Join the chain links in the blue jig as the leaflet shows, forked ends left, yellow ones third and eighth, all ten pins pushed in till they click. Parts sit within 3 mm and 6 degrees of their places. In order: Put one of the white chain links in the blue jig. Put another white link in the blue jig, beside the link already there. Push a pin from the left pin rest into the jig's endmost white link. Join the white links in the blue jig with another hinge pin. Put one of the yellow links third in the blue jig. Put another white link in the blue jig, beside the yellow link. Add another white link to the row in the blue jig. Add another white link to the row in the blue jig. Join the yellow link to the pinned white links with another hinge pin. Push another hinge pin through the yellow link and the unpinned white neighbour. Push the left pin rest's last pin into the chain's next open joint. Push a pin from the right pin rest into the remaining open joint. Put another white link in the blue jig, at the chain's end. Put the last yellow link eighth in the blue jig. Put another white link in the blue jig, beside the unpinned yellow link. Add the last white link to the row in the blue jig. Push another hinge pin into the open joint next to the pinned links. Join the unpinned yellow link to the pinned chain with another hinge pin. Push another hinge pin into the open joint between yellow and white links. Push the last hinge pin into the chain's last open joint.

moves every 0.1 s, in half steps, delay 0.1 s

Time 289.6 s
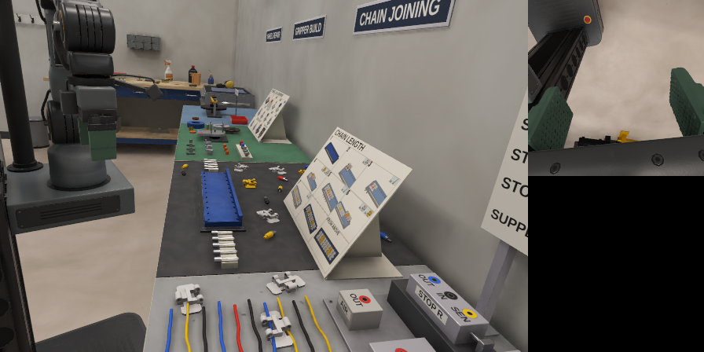C520 R432548394500600500558500419094e387475462

hold
R500494500
R500480500e500482500
R500466500e500464500
R500460500e501454499
R500468500e501464499
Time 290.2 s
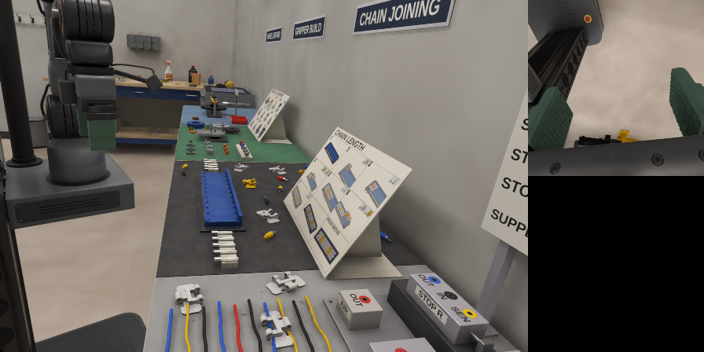C520 R432541394500600500558500419094e386468462

R500482500e500480500
hold
hold
hold
B506500495
B519500486
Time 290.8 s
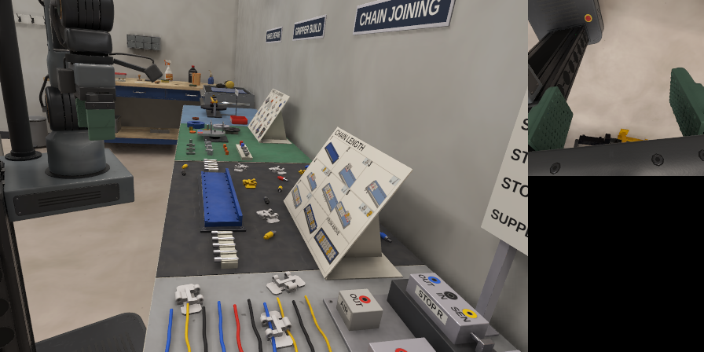C520 R432539394500600500558500419094e387466463

B535499474
B547498464
B555498458
B557498458
B554498460
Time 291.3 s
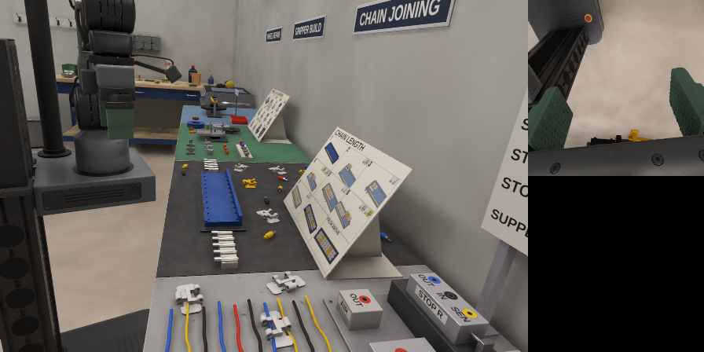C520 R443539399500600500548500412094e408466473

B547498464
R497500497 B535499475
B520500487
hold
R496500499
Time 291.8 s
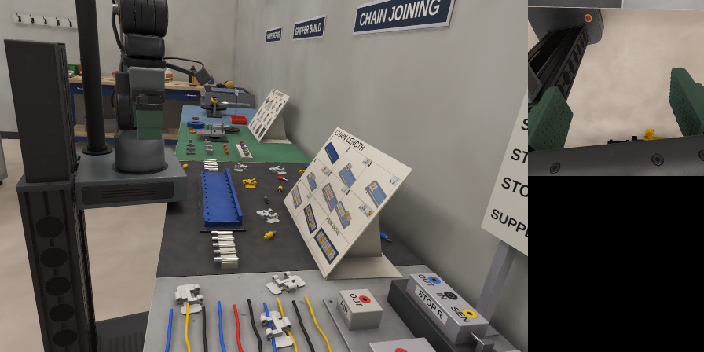C520 R452539403500600500539500408094e421466478

hold
hold
R510508527500498500462
R518518555
R530528586500498500500
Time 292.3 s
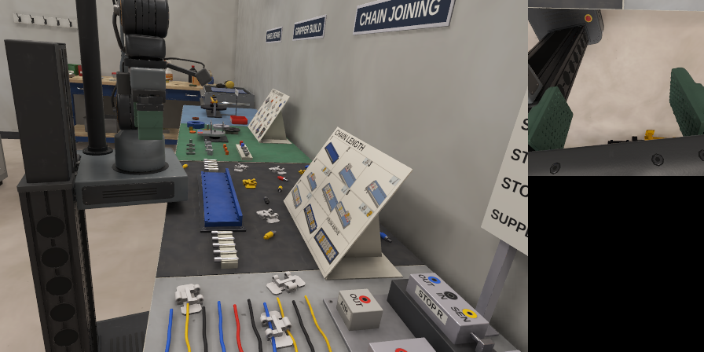C520 R453540406500600500540500409093e420466482

R537534605500496500500
R540536613500494500500
R540536616
R541538617501496499500
R543538616501496499500
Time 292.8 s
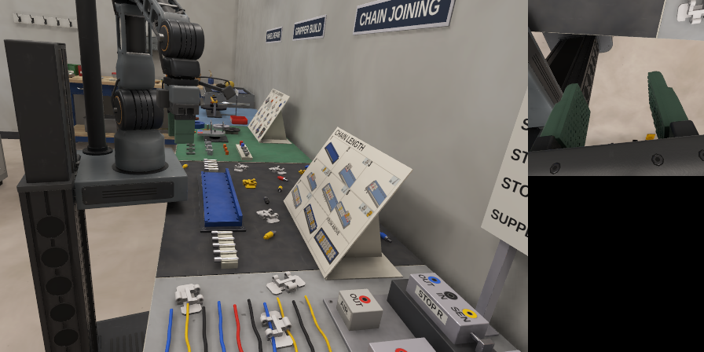C520 R463549434500600500543500410056e412465494

R541538617501494499500
R541538617
R543538616501496499500
R543538619503494500500
R543538619503494500500
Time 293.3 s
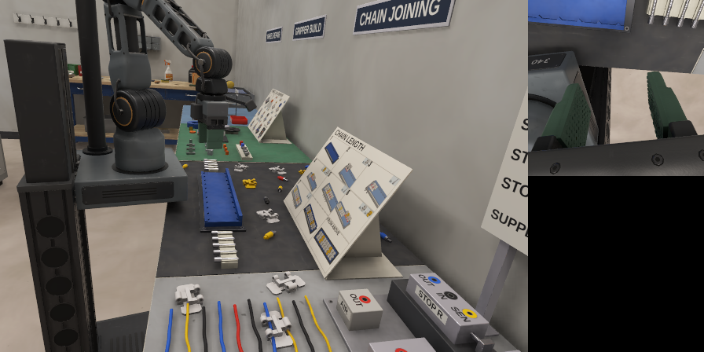C520 R475560466500600499547499412056e408466492

R543538616501496499500
R543538619501496499500
R543538619501496499500
R543538619503496500500
R544538620503494500500
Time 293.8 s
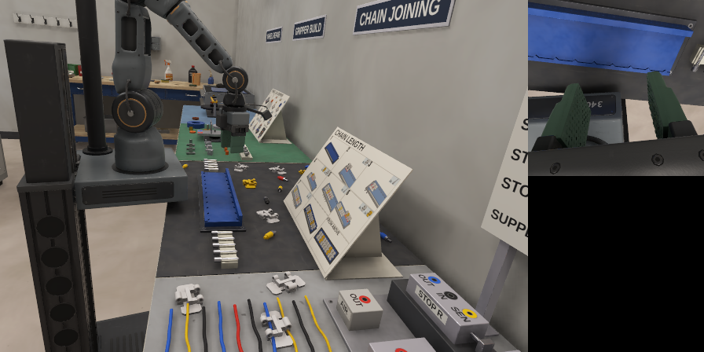C520 R486570496500600499551499414056e424465490

R544538620
R544538620501496499500
R544538620503496497500
R543538619503494500500
R543538619503494500500
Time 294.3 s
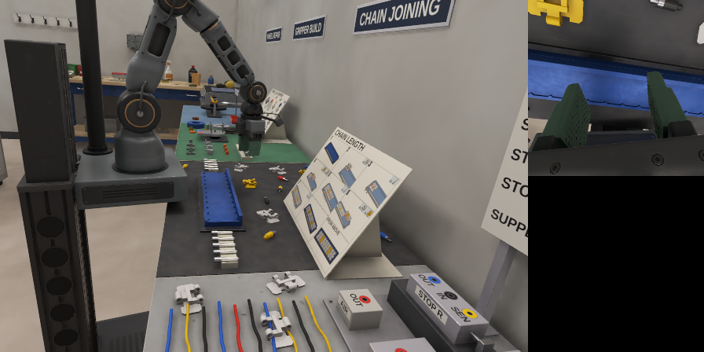C520 R497580528500600499554499416056e444472503

R544538620
R544538620501496499500
R544538620501494499500
R544538620
R543538619503496500500
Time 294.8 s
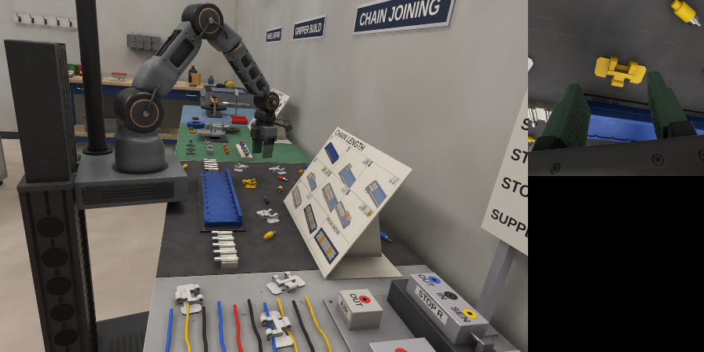C520 R509590559500600499558499419056e459486523

R543540616503496500500
R541542612501496499500
R531544585501496499500
R520542551
R511526523
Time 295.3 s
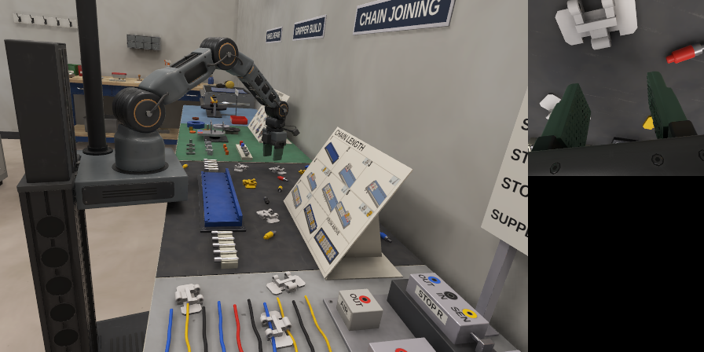C520 R519602586500600500561500421056e466506537

R504510507
hold
hold
R513510510
R524520518
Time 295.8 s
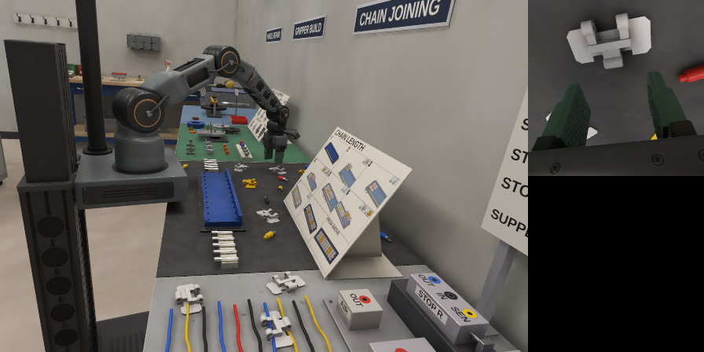C520 R519604587500600500561500421056e467509538

R528534523
R528540523
R518540516
R510534507500500500460
R501522501500500500460
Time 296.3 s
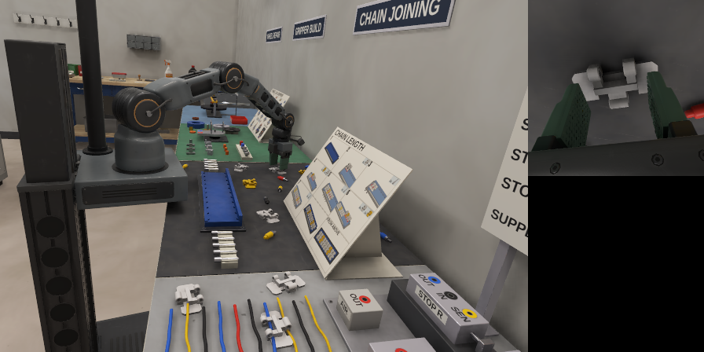C520 R526614592500600500561500421056e471522541

R500510500500500500460
R500502500500500500460
R500498500500500500460
R500500500500500500490
R500500500501500499490
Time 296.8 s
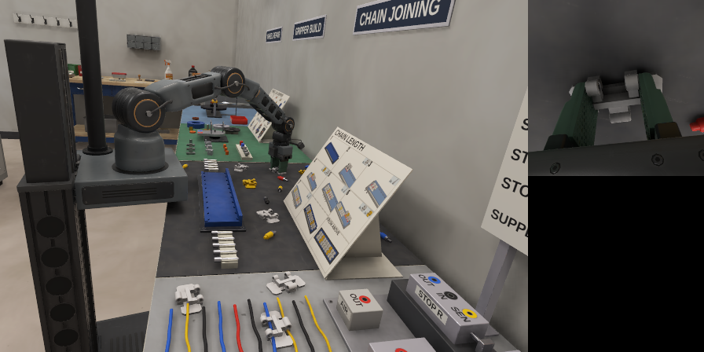C520 R526615592500600500561500421042e472523542

R500500500500500500490
hold
hold
hold
hold
R500472500
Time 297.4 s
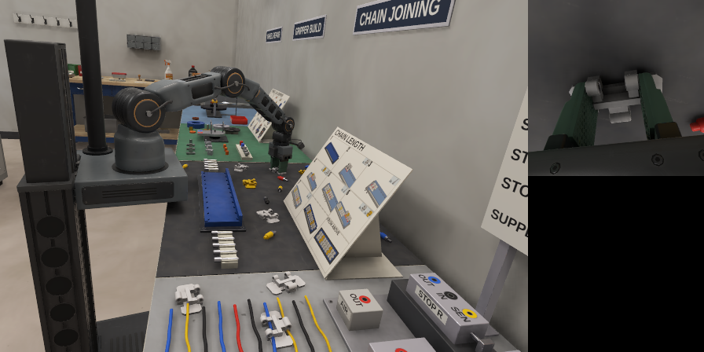C520 R526615592500600500561500421042e472523542

R496444496
R479426484501490499500
R458428469500478500500
R432446449499464501500
R412470432499452501500
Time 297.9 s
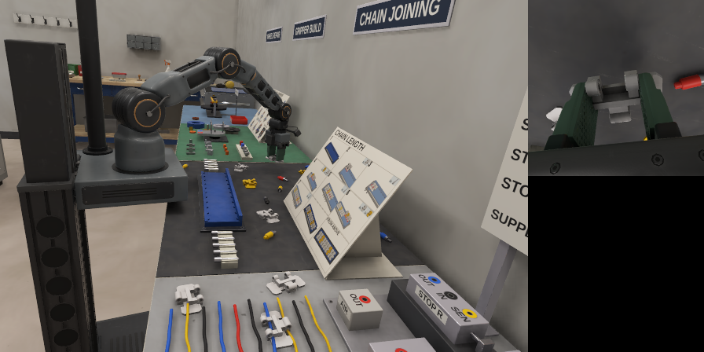C520 R517599586500600500572500431042e465503536

R402484425500448500500
R398488424500446500500
R397494425499446501500
R398498424499446501500
R400500425499446501500
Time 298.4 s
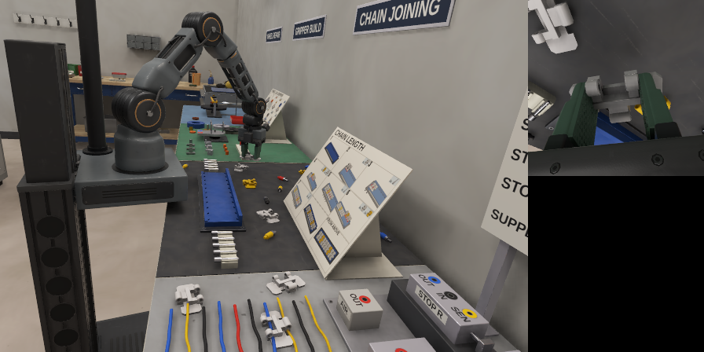C520 R490596567500600501596500473042e451483525

R400502425499446501500
R401506427499448501500
R407510429499452501500
R432522449499464501500
R459532470500478500500
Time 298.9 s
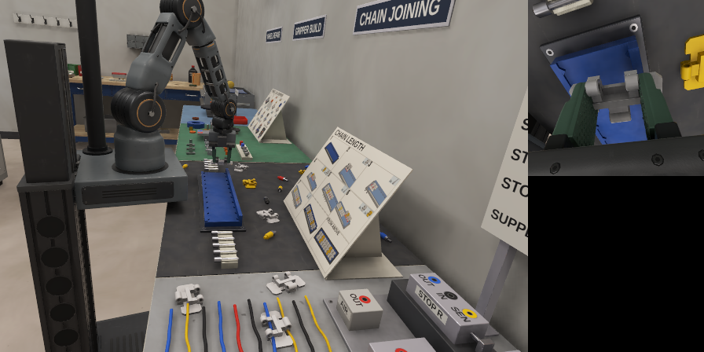C520 R466598549500600500599500516042e440474517

R483526489500490500500
hold
hold
hold
R500500500
hold
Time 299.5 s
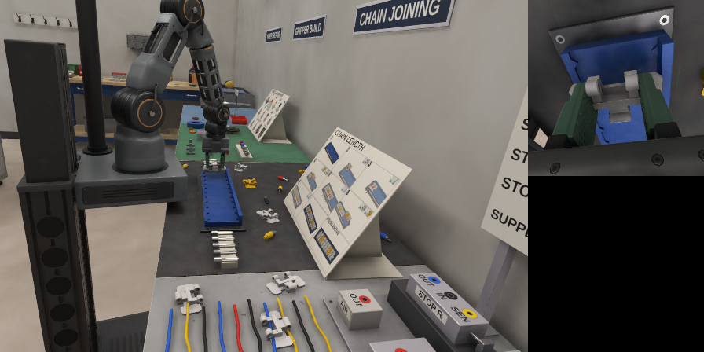C520 R464601547500600500598500521042e440475519

R500502500
R499508501500502500500
R499516501
R499520501
R504518501
R507514501
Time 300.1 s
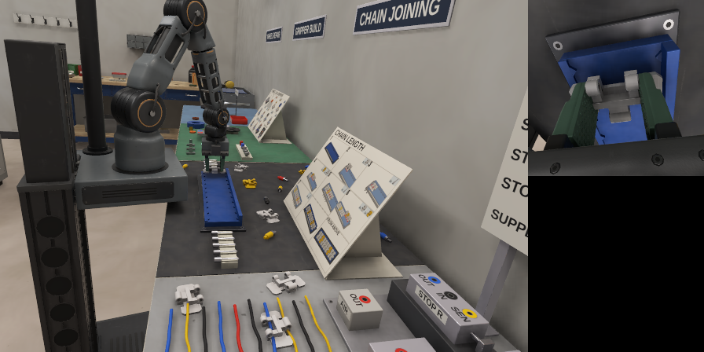C520 R464605548500600500598500520042e443477522

R507510501
R503510500
R501508504
R500508506
R499508510
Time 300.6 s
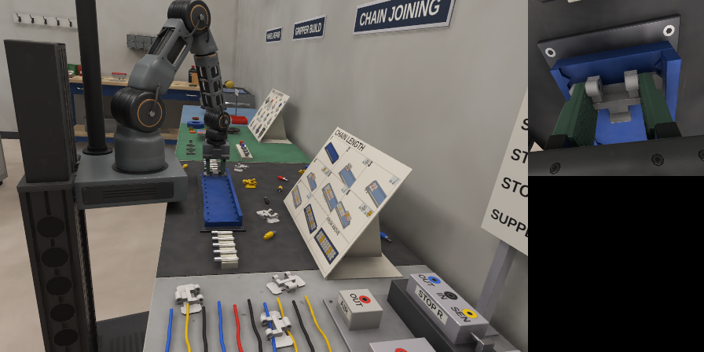C520 R464608548500600500598500520042e444479524

R499508513
R500510511
hold
hold
R503502506500500500511
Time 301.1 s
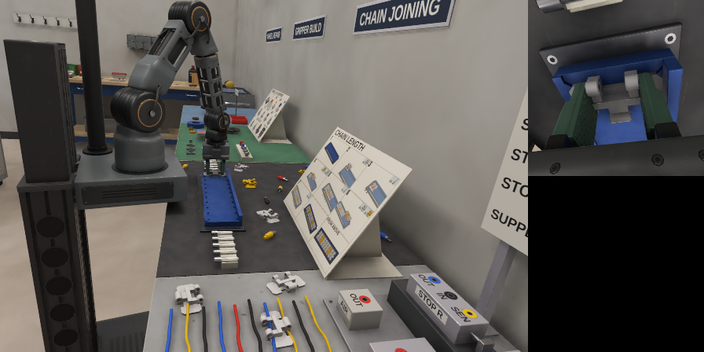C520 R464608549500600500598500520042e444479525

hold
hold
R500504503
R497498500
R499474499
